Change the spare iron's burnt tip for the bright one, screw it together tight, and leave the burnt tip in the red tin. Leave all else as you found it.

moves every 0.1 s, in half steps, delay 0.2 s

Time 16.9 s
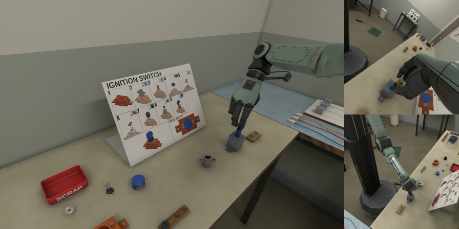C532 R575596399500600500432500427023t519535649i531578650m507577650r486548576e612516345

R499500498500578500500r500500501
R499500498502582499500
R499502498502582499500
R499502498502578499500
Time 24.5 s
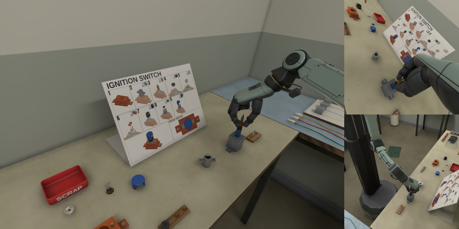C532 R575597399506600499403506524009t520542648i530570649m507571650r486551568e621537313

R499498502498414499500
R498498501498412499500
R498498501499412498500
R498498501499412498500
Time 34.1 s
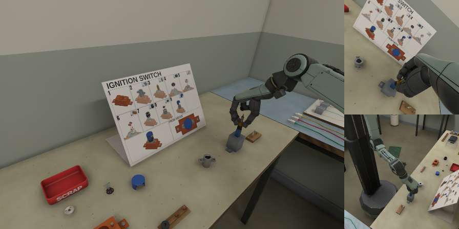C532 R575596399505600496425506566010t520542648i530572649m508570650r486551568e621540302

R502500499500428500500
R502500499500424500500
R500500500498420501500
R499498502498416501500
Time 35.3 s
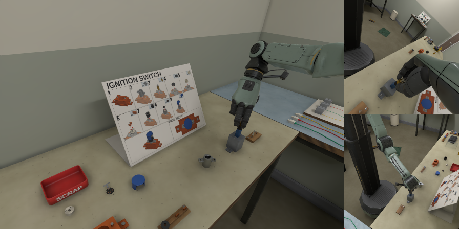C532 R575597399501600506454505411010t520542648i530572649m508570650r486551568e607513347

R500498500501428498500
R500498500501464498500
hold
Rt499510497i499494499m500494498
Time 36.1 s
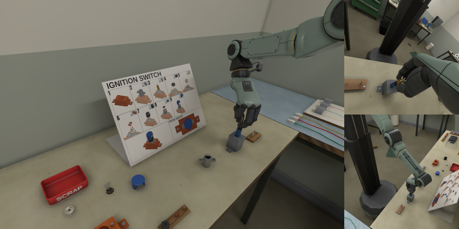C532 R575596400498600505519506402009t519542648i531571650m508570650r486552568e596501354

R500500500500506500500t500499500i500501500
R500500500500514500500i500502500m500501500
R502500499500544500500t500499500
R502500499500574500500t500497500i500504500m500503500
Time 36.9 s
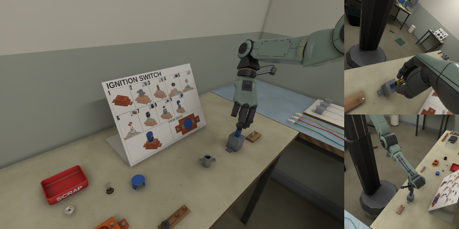C532 R575596400502600506470506405018t519538648i531576650m508574650r486552568e604509350

R499502498501586502500t500499500r500498506
R499500498501586502500i500501500r500499506
R500500500501584502500t501498500r500499506
R499502498501584502500r500499505
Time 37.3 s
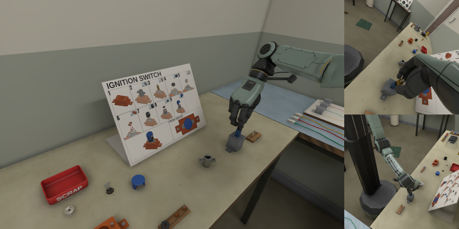C532 R575596399505600503418506443019t519537648i531575650m508576650r487550571e614523337

R499500498500582500500r500499504
R499500498500580500500
R499500498502576499500
R499500498502572499500
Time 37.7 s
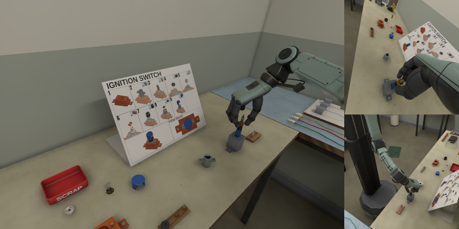C532 R575596399506600499400506503021t520536648i531576650m508576650r487549578e620534320

R500500500502568499500
R500500500502566499500
R498500501502562499500
R498500501502558499500
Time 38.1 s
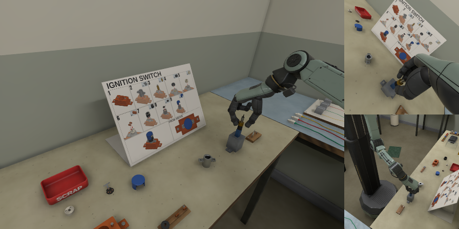C532 R575596399505600495417507555022t520535648i531576650m508576650r487549579e621539306

R498500501502558499500
R499500498502558499500
R500500500502556499500
R498500501499556498500
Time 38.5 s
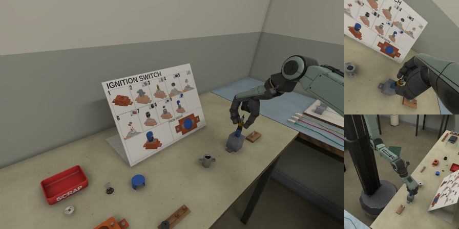C532 R575596399502600494451507587022t520535648i531576650m508576650r487549579e621541297

R498500501499556498500
R498500501501558498500
R500500500499560498500
R500500500500560500500
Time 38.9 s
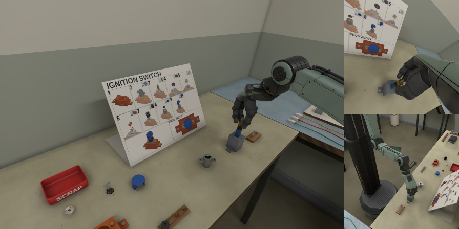C532 R575596399500600493492507599022t520535648i531576650m508576650r487549579e620541296

R498500501500562500500
R498500501499566498500
R498500501499570498500
R498500501498574499500
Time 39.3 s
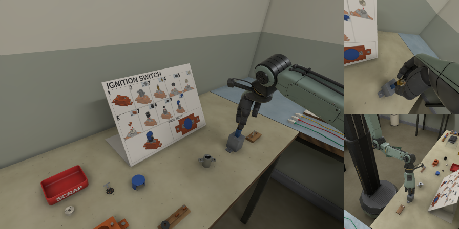C532 R574596399496600494538507592022t520535648i531576650m508576650r487549579e615540299

R498500501498578499500
R498500501498582499500
R501500502498582499500
R501498502498580499500
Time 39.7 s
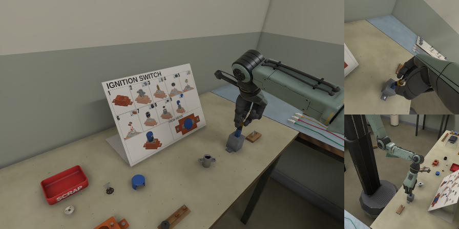C532 R574596399494600497582507557022t520535648i531576650m508576650r487549579e605535310

R500498500496582499500
R500498500496582501500
R500498500498582501500
R500500500496582501500
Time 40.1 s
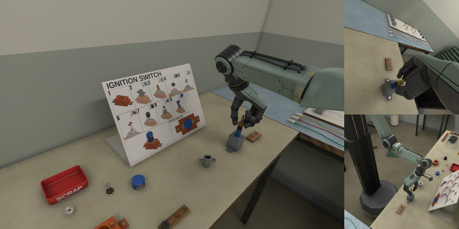C532 R574597399494600501600507498022t520535648i531576650m508576650r487549579e596526325

R500498500496582501500
R501498502496576501500
R500498500498546501500
R500496500499516502500
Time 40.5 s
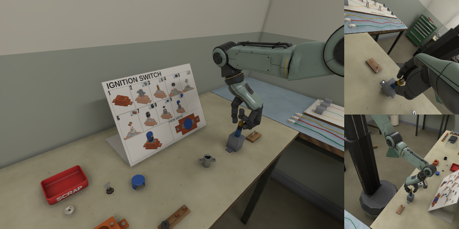C532 R574597399495600504580506440022t520535648i531576650m508576650r487549579e591513341

hold
R499498498
hold
hold
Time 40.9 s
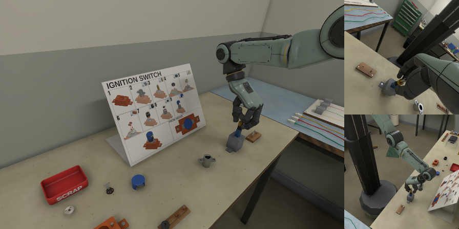C532 R574596400496600505565507424022t520535648i531576650m508576650r487549579e591508346

R501502502498498501500t500501500i500499500m500497499
R500502500499496498500t500504500i500496500m500494499
R500500500499496498500
R500500500500494500500t500504500i499496500m500496500
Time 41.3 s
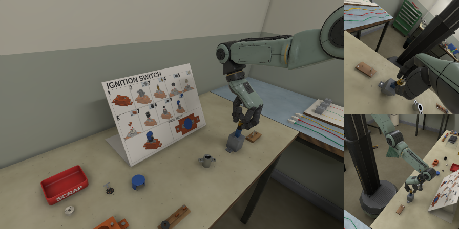C532 R574597399495600504566506425021t520536648i531576650m508575650r487549579e591508346

R501500502501488502500t500503500i499496500m500501500
R500500500500480500500t500504500
R500500500500456500500t500501499i500500499m500498499
R498500501500432500500t500505498i500498499m500494498r500500498
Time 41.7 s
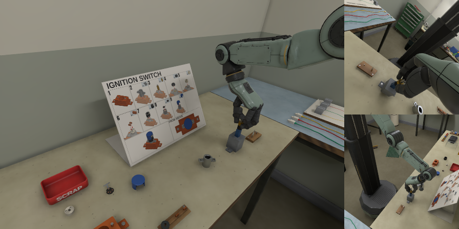C532 R574597399495600504570506429013t520540649i531572650m508572650r487549579e591508345

R498500499502420499500t500508498i499497499m499493498r500500496
R499500498502418499500t500509498i499496499
R499500498502420499500t500510497i499495498r500500497
R500500500502420501500m500494498r500500497
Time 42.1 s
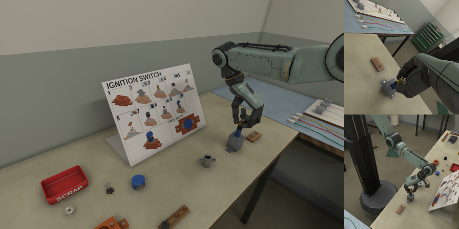C532 R574596400494600501594506467011t521541648i531571650m508571650r487549577e592519334

R500502500502418501500t499510497i499495499m500493498r500500497
R499500498502418499500m500493497r500501497
R499500498502420499500r500501497
R500502500502420501500
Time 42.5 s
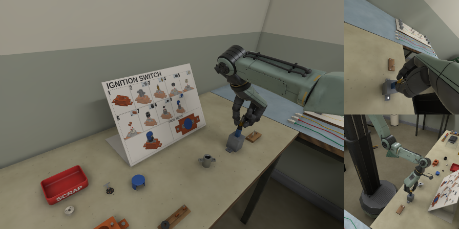C532 R574596399494600497596507528009t521542648i530570649m508570650r487549573e600531318

R500500500501422502500r500501497
R500500500501426502500
R500500500502430501500
R500500500502434501500m500494498r500501499
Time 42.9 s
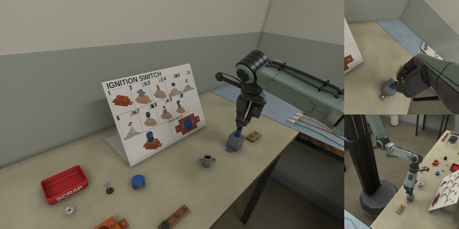C532 R574596399497600494562507578009t521541648i530570650m508570650r487550570e610538305

R500500500501438502500
R500500500501440504500
R500502500501440504500
R502500499501442502500
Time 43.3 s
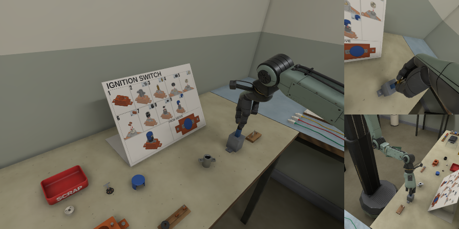C532 R574596399500600493516507599009t521541648i530570650m508570650r486551568e617541298

R500500500499442502500
R500500500499444502500t498511496
R501500502501444502500
R501500502501442502500
